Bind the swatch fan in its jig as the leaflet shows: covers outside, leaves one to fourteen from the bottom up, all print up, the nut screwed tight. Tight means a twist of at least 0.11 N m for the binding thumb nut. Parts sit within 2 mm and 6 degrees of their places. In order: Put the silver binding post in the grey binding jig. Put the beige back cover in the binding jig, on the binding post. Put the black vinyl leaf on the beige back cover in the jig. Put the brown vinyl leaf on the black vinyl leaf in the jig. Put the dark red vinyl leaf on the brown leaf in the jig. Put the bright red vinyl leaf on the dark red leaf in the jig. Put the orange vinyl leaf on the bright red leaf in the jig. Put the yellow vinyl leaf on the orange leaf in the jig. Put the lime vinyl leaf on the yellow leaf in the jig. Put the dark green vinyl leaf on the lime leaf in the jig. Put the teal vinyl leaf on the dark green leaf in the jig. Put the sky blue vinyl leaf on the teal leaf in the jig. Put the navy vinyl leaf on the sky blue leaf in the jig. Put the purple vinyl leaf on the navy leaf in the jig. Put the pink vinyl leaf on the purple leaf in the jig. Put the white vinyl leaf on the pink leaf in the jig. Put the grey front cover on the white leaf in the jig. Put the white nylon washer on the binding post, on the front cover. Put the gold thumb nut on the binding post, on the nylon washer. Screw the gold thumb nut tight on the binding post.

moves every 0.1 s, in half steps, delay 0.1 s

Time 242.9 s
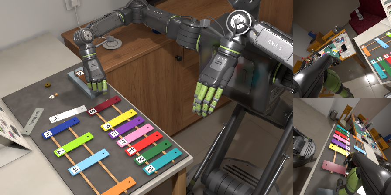C541 R439762563500600500542500409030t516516607i516579607m506544574r490541566l479539559e476715637 L531692465500600500567499574096t515512623i521394624m504394625r487393622l472396602e607665439

R519524477500468500500
R514518482500476500500
R510512489500484500500
hold
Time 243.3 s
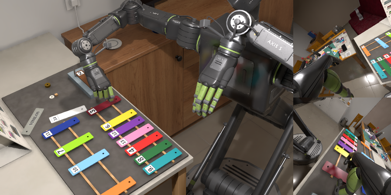C541 R442767559500600500559500419030t516516607i516579607m506544574r490541566l479539559e471713633 L531692465501600500567499574096t515512623i521394624m504394625r487393622l472396602e607665439

R503498497
hold
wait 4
R502506500
R502514500500498500500
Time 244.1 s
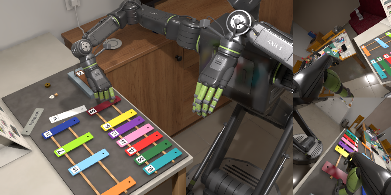C541 R442767559500600500559500419030t516516607i516579607m506544574r490541566l479539559e471712633 L531692465501600500567499574096t515512623i521394624m504394625r487393622l472396602e607665439

R500522498
R500528498
R502526500
R502520500
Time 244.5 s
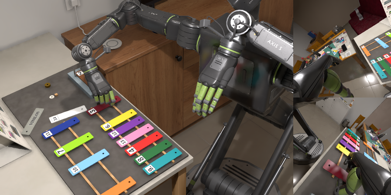C541 R442772558500600500560500420030t516516607i516579607m506544574r490541566l479539559e470712632 L531692465500600500567499574096t515512623i521394624m504394625r487393622l472396602e607665439

R502514500
R502508500
R502502500
hold
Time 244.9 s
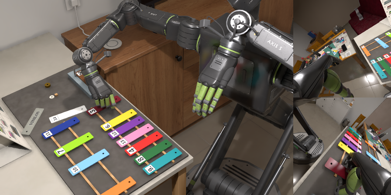C541 R442776558500600500560500420030t516516607i516579607m506544574r490541566l479539559e470712631 L531692465501600500567499574096t515512623i521394624m504394625r487393622l472396602e607665439

hold
Rt500505499i500495500
hold
Rt501505499
R502498500500498500500t501503500i501495500
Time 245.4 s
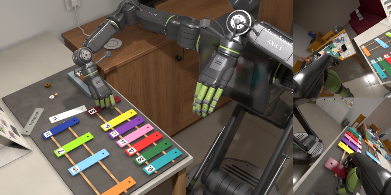C541 R442776558500600500560500420023t516520606i516574607m506544574r490541566l479539559e470712631 L531692465501600500567499574096t515512623i521394624m504394625r487393622l472396602e607665439

Rt501502500
Rt500502500i500495500
Ri500496500
Rt500503500i500500501
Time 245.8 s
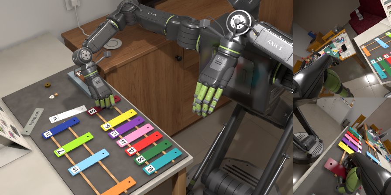C541 R442776558500600500560500420019t517522606i517569607m506544574r490541566l479539559e469712631 L531692465501600500567499574096t515512623i521394624m504394625r487393622l472396602e607665439

Rt500501500i500499500
Rt500503499i500497499m500500498r500500498l500500498
Rm500500497r500500497
Rt501504499i501495498m500500497l501500497
Ri501495499m500500497r500500497
Rm500500497l501501498
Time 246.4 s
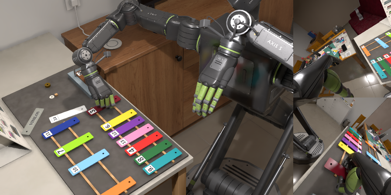C541 R442776558500600500560500420018t517523606i517569607m506544571r490540562l479539557e469712631 L531692465501600500567499574096t515512623i521394624m504394625r487393622l472396602e607665439

Rm500500497r500501498l500501498
hold
hold
R502492500
R502484500
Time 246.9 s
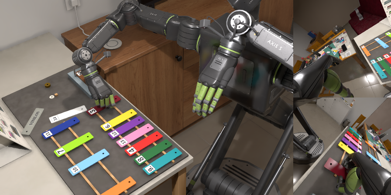C541 R442776558500600500560500420018t517523607i517569608m506544568r490541561l479540555e469712631 L531692465501600500567499574096t515512623i521394624m504394625r487393622l472396602e607665439

R500468502499504502500
R499454504499508502500
R495450512500518500500m500500499r499500498l500501499e521514517
R488454519500526500500e524520523
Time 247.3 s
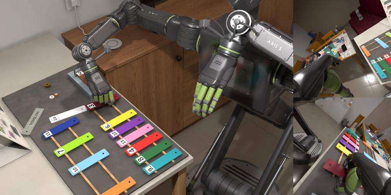C541 R441769559499600500557500418018t517523607i517569608m506544568r490541561l479540555e472713634 L531692465501600500567499574096t515512623i521394624m504394625r487393622l472396602e607665439

R485458524500532500500t500506498i501493498m500500497r500501498l500501498
R484462527502536500500
R484464527500538500500t500507497i501492497m500500497r500501498l500501498
R484462527500538500500
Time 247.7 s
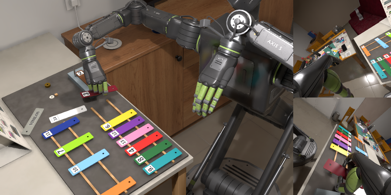C541 R438760565500600500534500406018t517523607i517569608m506544565r490542558l478541553e479717639 L531692465500600500567499574096t515512623i521394624m504394625r487393622l472396602e607665439

R482466527500538502500
R482472527500538502500t500507498m500501499r500501498l500500499
R484482527500538500500
R484490527500538500500
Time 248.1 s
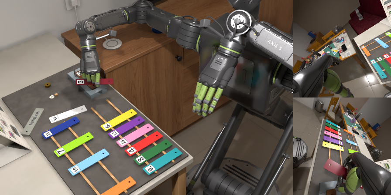C541 R434754570500600500510500400018t517524607i517569608m507544563r490543557l478542551e483719643 L531692465500600500567499574096t515512623i521394624m504394625r487393622l472396602e607665439

R482496527500538502500
R482498527500538502500e524514513
R485498529500538500500e524512513
R484498527500538500500e521508511
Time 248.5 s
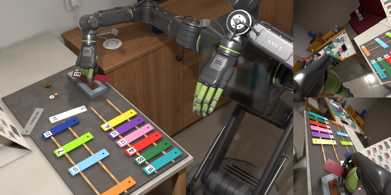C541 R430754577500600500477500403018t517523607i517568608m506545563r490543556l478542551e490722647 L531692465500600500567499574096t515512623i521394624m504394625r487393622l472396602e607665439

R484498527502538501500e521506511
R482496527500538502500e518508508
R482498527500538500500
R484500527500536500500
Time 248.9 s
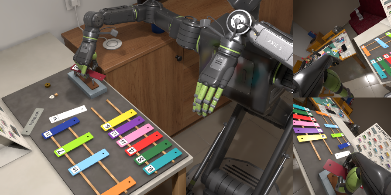C541 R426753583500600500453500412018t517523607i517568608m506545563r490543556l478542551e493723648 L531692465500600500567499574096t515512623i521394624m504394625r487393622l472396602e607665439

R484500527500536502500
R484500527500538502500
R485502524500534502500
R486506520502528500500
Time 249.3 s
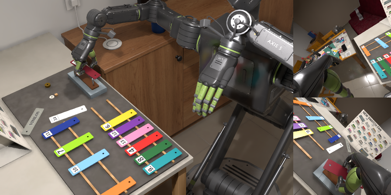C541 R422754589500600500430500428018t517523607i517568608m506545563r490543556l478542551e497723650 L531692465500600500567499574096t515512623i521394624m504394625r487393622l472396602e607665439

R491506513502518500500
R495506505500510502500
R500504502
hold
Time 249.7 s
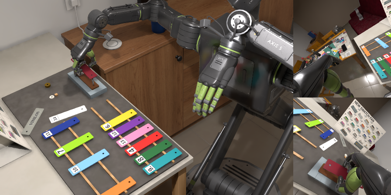C541 R420756592499600500420500440018t517523607i517568608m506545563r490543556l478542551e498723651 L531692465500600500567499574096t515512623i521394624m504394625r487393622l472396602e607665439

hold
hold
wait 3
R501502498499506494500
R501506498496508491500
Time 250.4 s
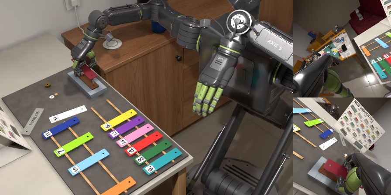C541 R420756593500600500420500440018t517523607i517568608m506545563r490543556l478542551e498722651 L531692465500600500567499574096t515512623i521394624m504394625r487393622l472396602e607665439

R502506500497506495500
R502506500
R502510500500500500500e500508498
R501512498
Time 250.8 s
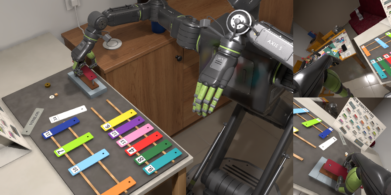C541 R420758592504600498417502444018t517523607i517568608m506545563r490543556l478542551e498723650 L531692465500600500567499574096t515512623i521394624m504394625r487393622l472396602e607665439

R501510498
R501508498
R502506500
R500504502
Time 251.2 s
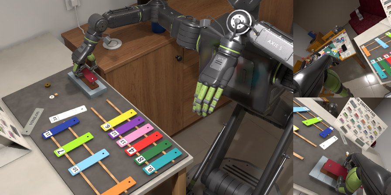C541 R420761592504600498418502443018t516523607i517568608m506545563r490543556l478542551e498723650 L531692465500600500567499574096t515512623i521394624m504394625r487393622l472396602e607665439

R500506500
R501506498
R501502498
hold
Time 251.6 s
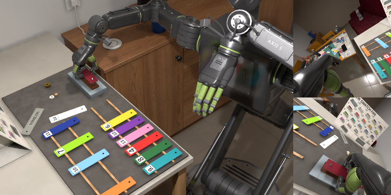C541 R420762592504600498418502443018t516523607i517568608m506545563r490543556l478542551e498723651 L531692465500600500567499574096t515512623i521394624m504394625r487393622l472396602e607665439

hold
R502508500
R502520500
R502530500
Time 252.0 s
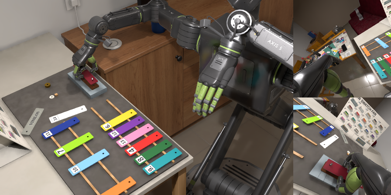C541 R420765593504600498418502443018t516523607i517568608m506545563r490543556l478542551e499723651 L531692465500600500567499574096t515512623i521394624m504394625r487393622l472396602e607665439

R501530498t502507497i501493498
R501522498
R501512498
Rt501506497i501495498
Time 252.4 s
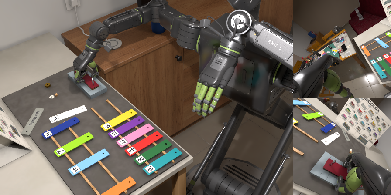C541 R420770592504600498418502443018t517524607i517568608m506545563r490543556l478542551e499723651 L531692465500600500567499574096t515512623i521394624m504394625r487393622l472396602e607665439

Rt501505498m500500501r500499502l501499501
Rm500499503l501499502
hold
Ri500495499r500499502l501500502
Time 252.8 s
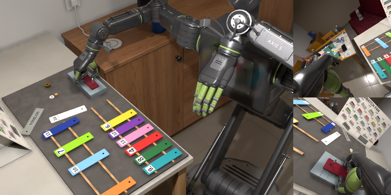C541 R420770592504600498418502443018t517524607i517569608m506544565r490542557l478541552e499723651 L531692465500600500567499574096t515512623i521394624m504394625r487393622l472396602e607665439

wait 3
Rt500502499i500498499
Rt499500500i500499500
Rt500498500i500502500
Rt500495501i500504500
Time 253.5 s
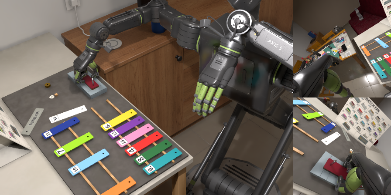C541 R420770592504600498418502443018t517524607i517569608m506544566r490541559l479541554e499723651 L531692465500600500567499574096t515512623i521394624m504394625r487393622l472396602e607665439

Rt499492501i499510499m500500502r500500502l500499501
Rt499494500m500500505r500500503l500499502
Ri499505500m500500506r500500503l500500503
Rt500499499m500500505r500500503l500500503
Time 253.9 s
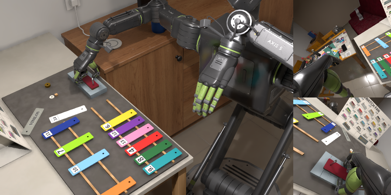C541 R420770592504600498418502443029t516516608i516577607m506544568r490541561l479540555e499723651 L531692465500600500567499574096t515512623i521394624m504394625r487393622l472396602e607665439

Rm500500504
Rr500500502l500500502
R502498500r500500502l500500501
hold
Rr500499501l500499501
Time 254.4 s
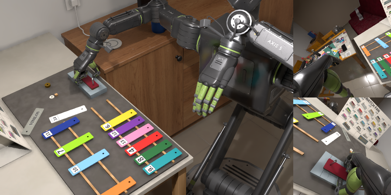C541 R420770592504600498418502443030t516516607i516578608m506544574r490541565l478540558e499723651 L531692465500600500567499574096t515512623i521394624m504394625r487393622l472396602e607665439

Rr500499501
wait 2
R502492500502500501500
R503482497503498503500e502506500
R511466487501494506500
R518452473501488506500
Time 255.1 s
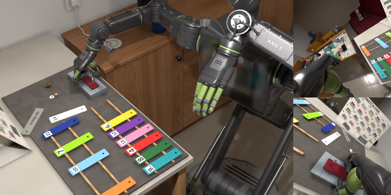C541 R420769592503600499418502443030t516516607i516578608m506544574r490540566l478539559e499724651 L531692465500600500567499574096t515512623i521394624m504394625r487393622l472396602e607665439

R532444455502478501500
R543442440502470500500e482494494
R547452433500464500500e477500489
R548466430500464500500
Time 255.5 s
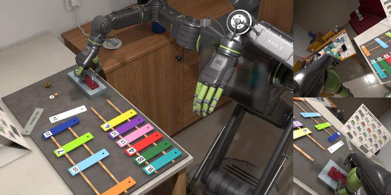C541 R428756582500600500430500429030t516516607i516578608m506544574r490540566l478539559e497723650 L532692465500600500567499574096t515512623i521394624m504394625r487393622l472396602e607665439

R550482428500464498500
R550492430500464498500
R550496430500462498500
R550498430498462500500e466496480
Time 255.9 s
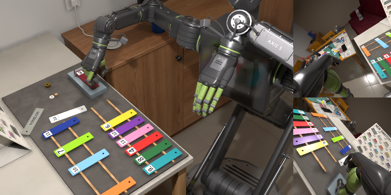C541 R438753567500600501452501412030t516516607i516578608m506544574r490540566l478539559e490720647 L531692465500600500567499574096t515512623i521394624m504394625r487393622l472396602e607665439

R550500430498464500500
R550498430500464500500
R550498430500464498500
R550498430500464498500
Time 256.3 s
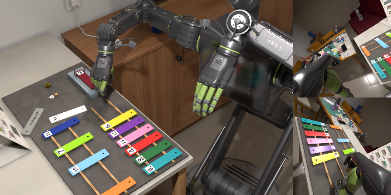C541 R448753553499600501475500403030t516516607i516578608m506544574r490540566l478539559e483718643 L531692465500600500567499574096t515512623i521394624m504394625r487393622l472396602e607665439

R551500432500464500500
R550502430498464500500
R550510430498464499500
R553518431500464498500
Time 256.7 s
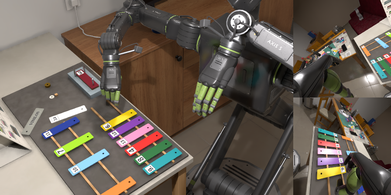C541 R460754536500600500506500400030t516516607i516578608m506544574r490540566l478539559e469711631 L531692465501600500567499574096t515512623i521394624m504394625r487393622l472396602e607665439

R551524432500464500500
R551526432500462500500
R551528432498464500500e455478421
R551528432498464500500
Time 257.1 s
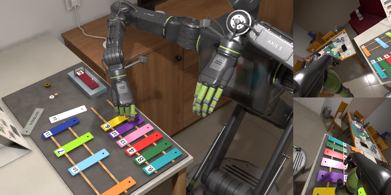C541 R469759523500600501530501405030t516516607i516578608m506544574r490540566l478539559e461707619 L531692465501600500567499574096t515512623i521394624m504394625r487393622l472396602e607665439

R549526434500466500500
R546526439500468500500
R536518454498476500500
R524510471498484499500
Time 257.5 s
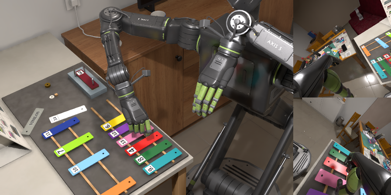C541 R480766507500600501556501417030t516516607i516578608m506544574r490540566l478539559e452704596 L531692465501600500567499574096t515512623i521394624m504394625r487393622l472396602e607665439

R512504489
R504500499
hold
hold
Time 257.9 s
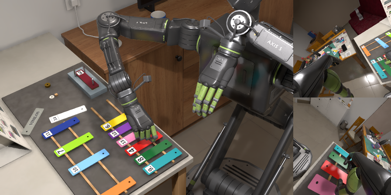C541 R482767504500600500560500420030t516516607i516578608m506544574r490540566l478539559e451705594 L531692465500600500567499574096t515512623i521394624m504394625r487393622l472396602e607665439

hold
hold
R502498501
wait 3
R502498501
Re500514500
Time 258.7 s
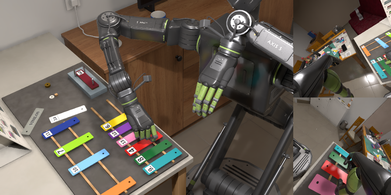C541 R482767505500600500559500420030t516516607i516578608m506544574r490540566l478539559e451705594 L531692465501600500567499574096t515512623i521394624m504394625r487393622l472396602e607665439

Re499530504
Re499534502
Re500534502 Le498502500
Re502536501
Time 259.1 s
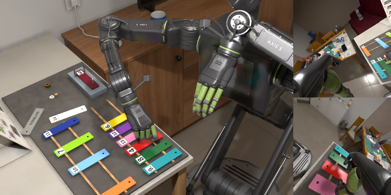C541 R482767505500600500560500420030t516516607i516578608m506544574r490540566l478539559e451712595 L531693465501600500567499574096t515512623i521394624m504394625r487393622l472396602e607665439

Re502534501
R502498500
Re500514502
hold
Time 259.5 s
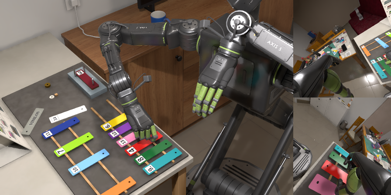C541 R482767505500600500559500420030t516516607i516578608m506544574r490540566l478539559e451716596 L531693465501600501567499574096t515512623i521394624m504394625r487393622l472396602e607665439

hold
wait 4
R502506500t500502500i500499500
R504514499t500504499i500496499m500500498r500500498l501500499
R504524499t500501500i500499500m499500500r499500500l501500500
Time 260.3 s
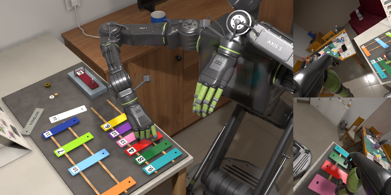C541 R482768505500600500560500420029t516516607i516578608m506544574r490540566l478539559e452718595 L531692465500600500567499574096t515512623i521394624m504394625r487393622l472396602e607665439

R504530499i500499500r500500501
R504528501m500500501l500500501
R504520501
R502514500
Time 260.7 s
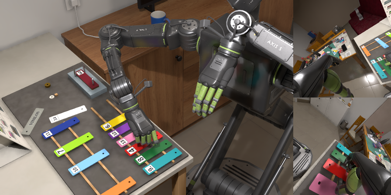C541 R482774504500600500560500420028t516517607i516576608m506544574r490540566l479539559e452720595 L531692465501600500567499574096t515512623i521394624m504394625r487393622l472396602e607665439

R502508500
hold
R502502501
hold
hold
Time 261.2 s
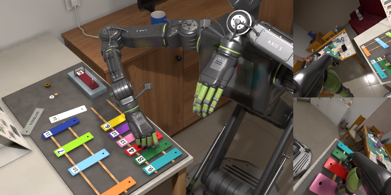C541 R483776504500600500560500420028t516517607i516576608m506544574r490540566l479539560e452720595 L531692465500600500567499574096t515512623i521394624m504394625r487393622l472396602e607665439

Rt501506499i501495500
hold
Rt501505500i501495500
Ri500495500
Ri500495500
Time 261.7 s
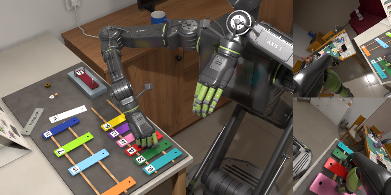C541 R483776504500600500560500420020t516522606i517571608m506544574r490540566l479539560e452721595 L531692465501600500567499574096t515512623i521394624m504394625r487393622l472396602e607665439

Rt500498500i500495500
Ri500499499r500500499
Rt500502499i500498499m500500498r500500498l500500498
Rm500500497r500500497
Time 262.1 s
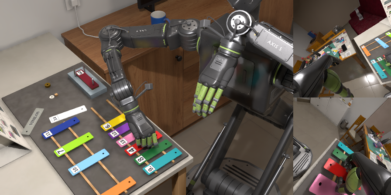C541 R483776504500600500560500420020t516520606i517568607m506544574r490540566l479539560e452721595 L531692465500600500567499574096t515512623i521394624m504394625r487393622l472396602e607665439

Rt500505499i500497499m500500497r500500497l501500497
Ri501495499m500500497r500500497
Rt500505499i501494499m500500497r500500497l501501498
Ri501493498m500500497r500500497l500500498
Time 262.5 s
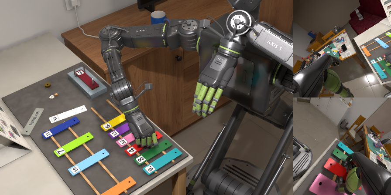C541 R483776504500600500560500420019t517522607i517569608m506544570r491540562l479539556e452721595 L531692465501600500567499574096t515512623i521394624m504394625r487393622l472396602e607665439

hold
Rt500505498i501492497m500500497r500500497l500500498
hold
Rm500500497r499501497l500501498
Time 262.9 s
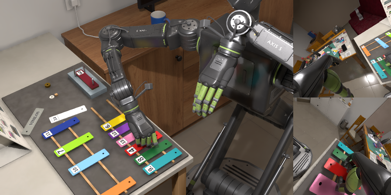C541 R483776504500600500560500420019t517522607i517569608m506544566r491540559l479540554e452721595 L531692465501600500567499574096t515512623i521394624m504394625r487393622l472396602e607665439

R502498500
R502492500500500502500m500501498l500501498
R499476504
R496460509498504500500m500501498r500501499l500501499
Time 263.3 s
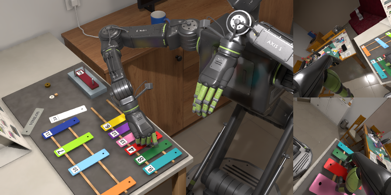C541 R482774504499600500560501420019t517522607i517569608m506545564r490541557l478541552e452720595 L531693465501600501567499574096t515512623i521394624m504394625r487393622l472396602e607665439

R485452524500512500500
R471452542500522500500
R459456558500530500500r500502499
R454460569500534500500
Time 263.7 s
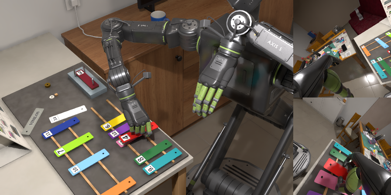C541 R478765511499600500549500413019t517522607i517569608m506545562r490542556l478542551e453716602 L531692465500600501567499574096t515512623i521394624m504394625r487393622l472396602e607665439

R450462572500536500500
R449464575502538500500
R448466573502538500500
R448470573500538502500
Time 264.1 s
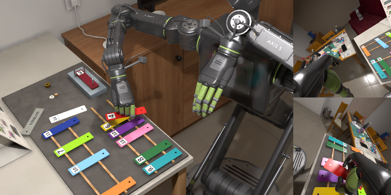C541 R466758527500600500524500403019t517522607i517569608m506545562r490543556l478542551e462712622 L531692465500600500567499574096t515512623i521394624m504394625r487393622l472396602e607665439

R448476573500538502500
R450486572502538500500
R450492572502538500500e554494552
R448496573500536502500e554498544
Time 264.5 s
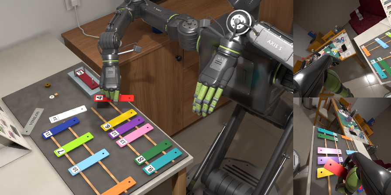C541 R453754545500600500491500400019t517522607i517569608m506545562r490543556l478542551e478708640 L531692465500600500567499574096t515512623i521394624m504394625r487393622l472396602e607665439

R448498573500536502500e553496540
R450500572502538500500e548496533
R448498573502538500500
R448498573500538502500
